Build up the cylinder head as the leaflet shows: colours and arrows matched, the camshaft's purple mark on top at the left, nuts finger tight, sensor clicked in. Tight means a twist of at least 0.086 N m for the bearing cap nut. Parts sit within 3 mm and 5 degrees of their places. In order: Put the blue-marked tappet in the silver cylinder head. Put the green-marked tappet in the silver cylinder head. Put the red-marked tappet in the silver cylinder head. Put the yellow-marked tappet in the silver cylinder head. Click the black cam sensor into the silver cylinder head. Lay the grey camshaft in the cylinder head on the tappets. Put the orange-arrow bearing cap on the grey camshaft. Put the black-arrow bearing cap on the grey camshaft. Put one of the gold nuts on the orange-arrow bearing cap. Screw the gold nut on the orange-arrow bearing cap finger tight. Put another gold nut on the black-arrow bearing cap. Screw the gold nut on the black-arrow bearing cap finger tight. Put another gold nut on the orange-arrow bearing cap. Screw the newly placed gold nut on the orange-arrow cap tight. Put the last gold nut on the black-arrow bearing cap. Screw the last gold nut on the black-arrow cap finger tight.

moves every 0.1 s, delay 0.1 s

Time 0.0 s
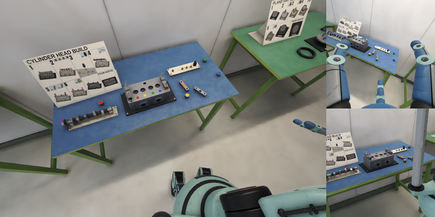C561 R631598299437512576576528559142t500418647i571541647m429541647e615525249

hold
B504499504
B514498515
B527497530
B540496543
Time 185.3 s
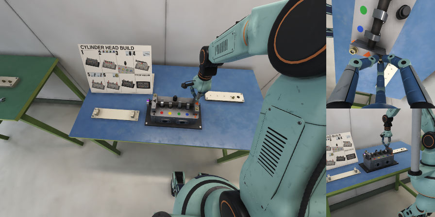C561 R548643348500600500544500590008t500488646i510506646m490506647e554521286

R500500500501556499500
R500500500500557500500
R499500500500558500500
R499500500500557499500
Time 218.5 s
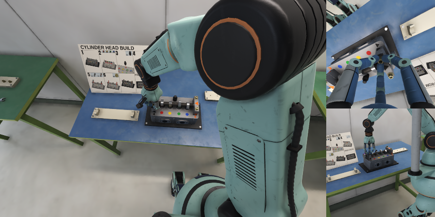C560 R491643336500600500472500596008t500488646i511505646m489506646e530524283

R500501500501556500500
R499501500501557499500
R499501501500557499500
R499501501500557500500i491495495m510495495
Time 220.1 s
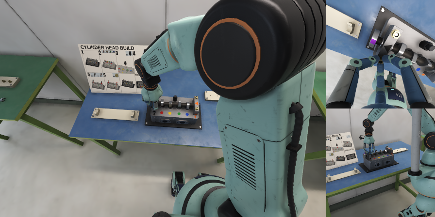C560 R491643336500600500599500488009t500488646i511506646m489506646e530524283

R500499500500453500500t500497500i503501500m498502500
R500499500500444500500t500496500i504502500m497502500
R500500500499443501500
R500500500499442501500i501501500
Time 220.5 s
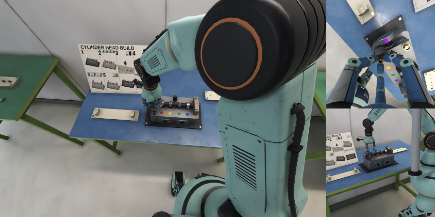C560 R491642336500600500578500563017t500484646i514509646m485508647e530523283

R500500500500442501500t500499500i501500500m499501500
R500500500500442500500t500498500i501500500
R500500500499442500500
R500500500499442500500
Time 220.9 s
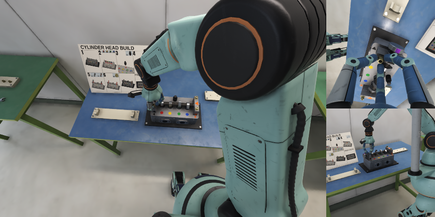C560 R491642336500600500501500600020t500482646i515509646m484509647e530523283

R500500500499442501500
R500500500499442501500
R500500500500443500500
R500500500500442500500
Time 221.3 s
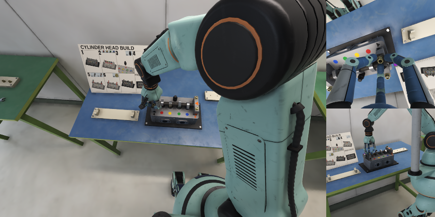C561 R491642336500600500424500565020t500482646i515509646m484509647e530523283

R500500500500442501500
R500500500499442501500
R500500500499442500500
R500500500500441500500
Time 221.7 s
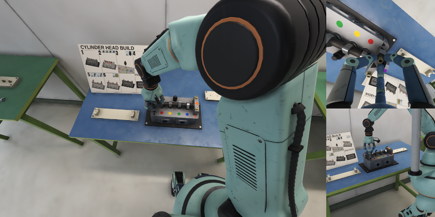C561 R491642336500600500401500483020t500482646i515509646m484509647e530523283

R500500500500442500500
R500500500500443500500
R500500500499442501500
R500500500499443501500
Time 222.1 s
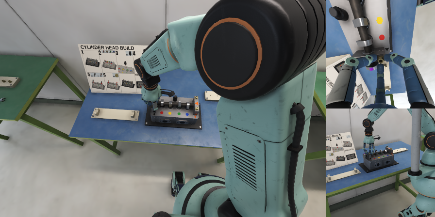C561 R491642336500600500449500414020t500482646i515509646m484509647e530523283

R500500500500442500500
R500500500500442500500
R500500500500446501500
R500500500500466501500
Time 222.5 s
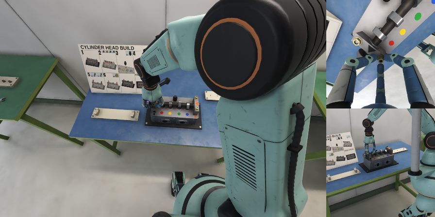C561 R491642336500600500523500403020t500482646i515509646m484509647e530523283

R500500500500488500500
hold
hold
R500500500500501500500t500505500i496498500m505497500
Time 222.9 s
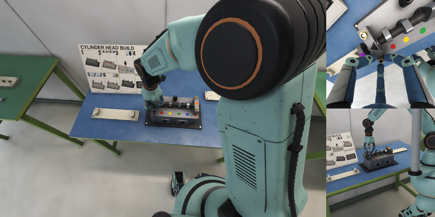C561 R491642336500600500542500409020t500482646i515509646m484509647e530523283

R501500500500502500500
R501501500500506500500t500505500i496498500m505497500
R500501500500514500500t500505500i496498500m505497499
R500500500500532500500t500503500i496498500m501500499
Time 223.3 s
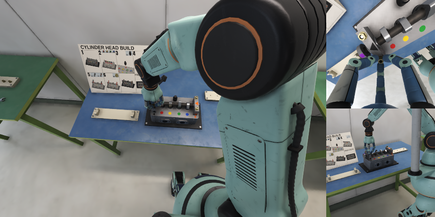C561 R491642336500600500531500405011t500487647i512507647m488507647e530523283

R500500500500548500500t500502498i496498498m505497497
R500501500500555499500t500505497i492496495m509494495
R500501500500557499500t500508495i489494493m512492493
R500500500501557499500
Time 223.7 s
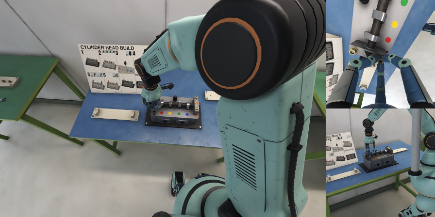C561 R491643336500600500455500411009t500488646i511506646m489506647e530523283

R500500500501557500500i490495494
R500500500500557500500
R500499500500557500500
R500500500500557499500
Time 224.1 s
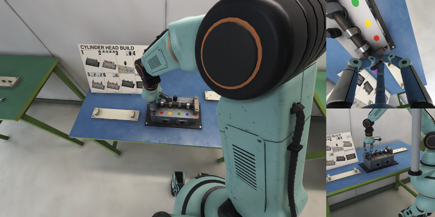C561 R491643335500600500403500476009t500488646i511506646m490506646e530523283

R500500500500557499500
R500499500500557499500
R500500500501556500500
R500500500501556500500
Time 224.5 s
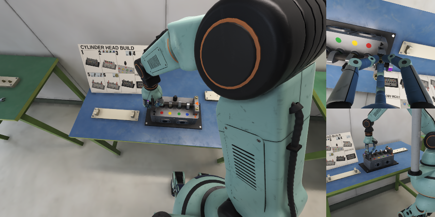C561 R491643335500600500418500557008t500488646i511506646m490506646e530523283

R500499500500558500500
R500500500500557499500
R500500500501557499500
R500499500501558500500
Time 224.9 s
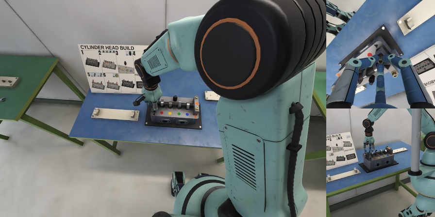C561 R491643336500600500491500600008t500487646i511506646m490506646e530523283

R500499500500557500500
R500500500500556500500
R499500500501557499500
R499499500501558499500
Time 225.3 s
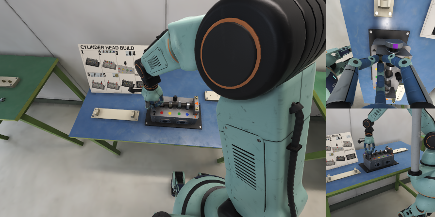C561 R491643335500600500570500572008t500488646i511506646m489506646e530524283

R500499500501558500500
R500500500501557500500
R500500500500552500500
R500499500500533500500
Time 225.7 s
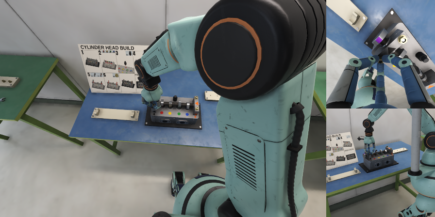C561 R491643335500600500600500496008t500488646i511506646m489506646e530523283

R500499500500512500500
Rt500507497i492496496m509494495
Rt500505498i494497497m507495496
hold
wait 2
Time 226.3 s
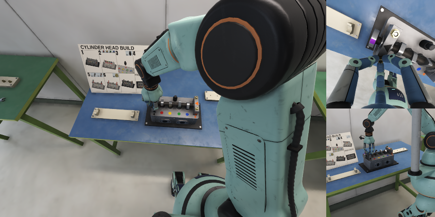C561 R491643335500600500599500485009t500487646i511506646m489506647e530523283

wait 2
R500499500500497500500t500503499i497498498m504498498
R500499500500492500500t500501500i499500500m501500500
R500499500500473500500t500498500i502501500m498501500
R500499500500453500500t500496500i504502500m497502500
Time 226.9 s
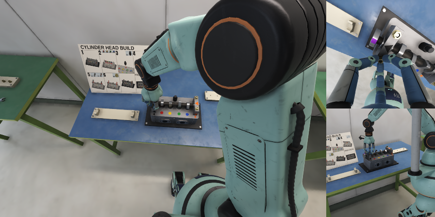C561 R491643335500600500600500496011t500487647i512507646m488506647e530523283

R500500500500443500500t500496500m497502500
R500500500499442500500
R500500500499442501500m498502500
R500500500499442501500t500499500
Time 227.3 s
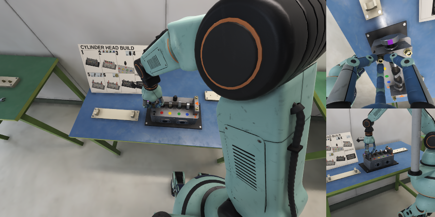C561 R491642335500600500569500572018t500483647i515509646m485508647e530523283

R500500500500442500500
R500500500500441500500
R500500500499442501500
R500500500499442501500
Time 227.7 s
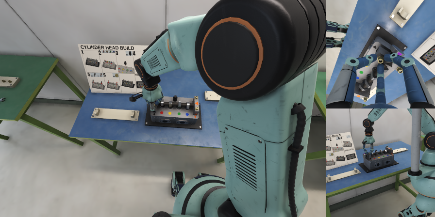C561 R491642335500600500488500599020t500482647i515509646m484509647e530523283

R500500500500442500500
R500500500500441500500
R500500500499441500500
R500500500499442500500
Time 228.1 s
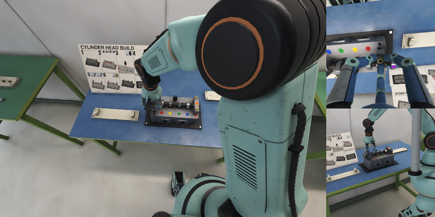C560 R491642335500600500416500554020t500482647i515509646m484509647e530523283

R500500500500442501500
R500500500500441501500
R500500500499443500500
R500500500499443500500
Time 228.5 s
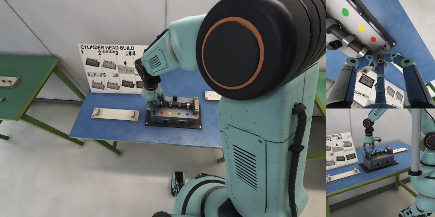C560 R491642335500600500405500470020t500482647i515509646m484509647e530523283

R500500500500442500500
R500500500500442501500
R500500500500442501500
R500500501500442500500
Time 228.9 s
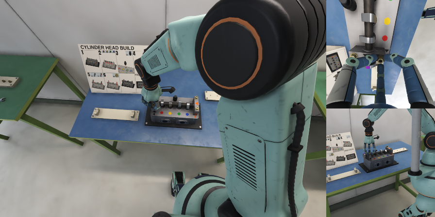C560 R491642335500600500462500407020t500482647i515509646m484509647e530523283

R500500500500442500500
R500500500499445500500
R500500500500467500500
R500500500500488501500
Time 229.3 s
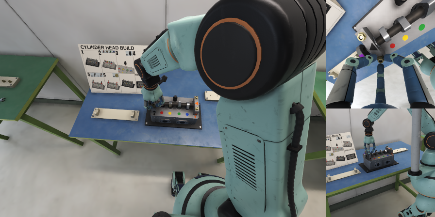C561 R491642336501600500541500409020t500482647i515509646m484509647e530523283

hold
R500500500500500500500
Rt500505500i496498501m505497500
R500500500500501500500
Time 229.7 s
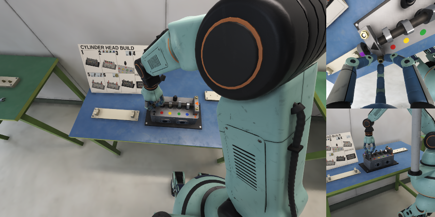C561 R491642336500600500545500411018t500483647i515508647m485509647e530523283

R500500499500502500500t500505500i496498500m505497500
R500501499500506500500t500505500i494497499m506497499
R500501500500514500500t500501500i498499499m506497499
R500500500500531499500t500502499i496498498m503498498
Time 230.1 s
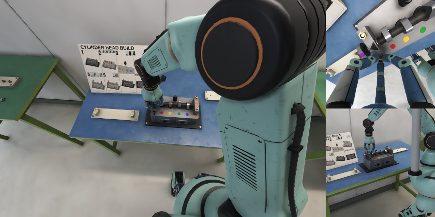C561 R491642335500600500535500406010t500487647i512506648m490507648e530523283

R500500500500548499500t500506496i492496495m507495495
R500501500500556500500t500510495i488494493m511493493
R500500500501557500500i487494493m511493493
R500500500501557499500
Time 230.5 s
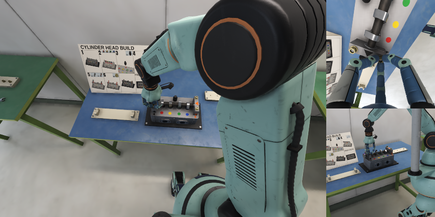C561 R491643335500600500469500405008t500488646i511506646m490506647e530523283

R500500500500558499500i488494494
R500500500500557500500
R500500500500558500500
R500500499500556499500
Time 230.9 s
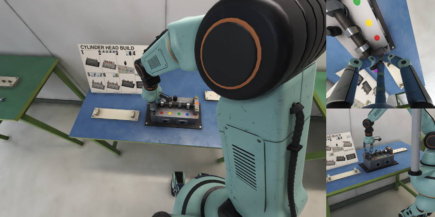C561 R491643335500600500407500462008t500488647i511506647m490506647e530523283

R500500499500557499500
R500500499501556500500
R500500500501557500500
R500500500500557499500
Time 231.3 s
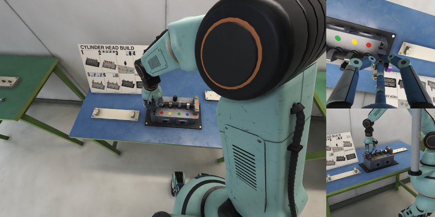C561 R491643335500600500416500555008t500488647i510506646m490506647e530523283

R500500500500557499500
R500500499501557500500
R500500499501558500500
R500500500500557500500
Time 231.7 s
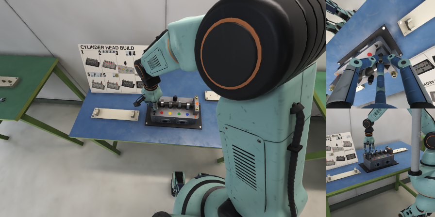C561 R491643335500600500488500599008t500488646i510506647m490506647e530523283

R500500500500556500500
R500500500501557500500
R500500500501558499500
R499500500500557499500
